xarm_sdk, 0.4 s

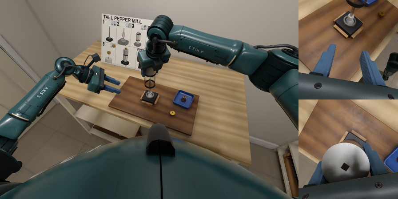R 533 29 201, 29 16 -94, 47 -88 0, 52. L 492 175 139, 19 -74 -65, -97 -26 0, 44. Base. Head 4 52. Camera 104 5 559, 61 4 -79, 6 -100 0
right.set_servo_cartesian([533.3, 29.1, 200.8, -179.8, -19.2, 27.8])
right.set_gripper_position(399)
left.set_servo_cartesian([492.2, 174.6, 139.4, 179.6, -49.7, -74.7])
left.set_gripper_position(341)
base.move(0.0, 0.0, 0.0)
head.move(3.6, 52.2)

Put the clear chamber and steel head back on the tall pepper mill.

right.set_servo_cartesian([533.2, 28.6, 183.1, -179.7, -19.3, 27.8])
right.set_gripper_position(322)
left.set_servo_cartesian([492.1, 174.5, 139.5, 179.6, -49.8, -74.8])
base.move(-0.1, 0.3, 0.0)
